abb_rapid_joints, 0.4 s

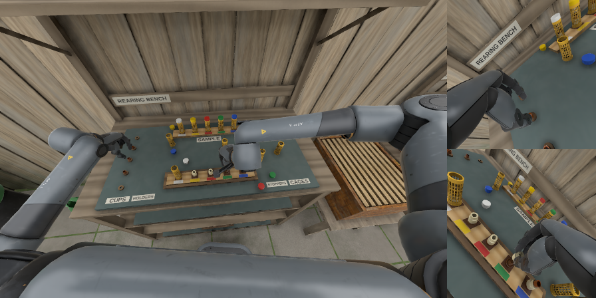R joints 80 51 -90 119 -137 59 -102, 441 10 91, 0 0 -100, 91 40 0, 8, tips 16 35 123, 25 59 125, 6 60 124, -14 42 57. L joints -15 52 8 116 43 -62 18, 488 458 90, 0 -1 -100, -100 -7 0, 18, tips 17 -22 124, 26 -70 125, 6 -44 75, -13 -41 67. Torso joints 735. Base. Head 3 53. Camera 124 5 621, 60 3 -80, 5 -100 0
T_ROB_R: MoveAbsJ [79.7,50.5,-89.7,118.6,-136.9,58.6,-102.4], vmax, fine, tool0;
T_ROB_R: g_MoveTo 8.1;
T_ROB_R: Set_thumb [16.4,34.5,123.3];
T_ROB_R: Set_index [24.6,58.8,124.8];
T_ROB_R: Set_middle [5.6,59.5,124.1];
T_ROB_R: Set_ring [-13.5,42.5,56.5];
T_ROB_L: MoveAbsJ [-14.6,52.1,7.9,116.0,43.3,-62.5,17.8], vmax, fine, tool0;
T_ROB_L: g_MoveTo 18.3;
T_ROB_L: Set_thumb [16.7,-22.1,123.7];
T_ROB_L: Set_index [25.6,-70.1,125.3];
T_ROB_L: Set_middle [5.6,-43.7,74.6];
T_ROB_L: Set_ring [-13.1,-40.5,66.5];
Set_torso [734.8];
Set_base [0.0,0.0,0.0];
Set_head [3.1,53.0];

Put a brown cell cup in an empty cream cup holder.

T_ROB_R: MoveAbsJ [79.7,50.5,-89.7,118.4,-136.7,58.5,-102.5], vmax, fine, tool0;
T_ROB_R: g_MoveTo 0.0;
T_ROB_R: Set_thumb [17.0,40.7,122.3];
T_ROB_R: Set_index [24.6,54.4,123.4];
T_ROB_R: Set_middle [5.6,55.9,123.3];
T_ROB_R: Set_ring [-13.4,42.5,56.4];
T_ROB_L: MoveAbsJ [-14.6,52.1,8.3,112.7,44.6,-60.3,15.0], vmax, fine, tool0;
T_ROB_L: g_MoveTo 18.8;
T_ROB_L: Set_thumb [16.8,-22.2,123.7];
T_ROB_L: Set_index [25.6,-70.6,125.3];
T_ROB_L: Set_middle [5.6,-43.9,74.5];
T_ROB_L: Set_ring [-13.2,-40.7,66.2];
Set_head [3.3,53.0];
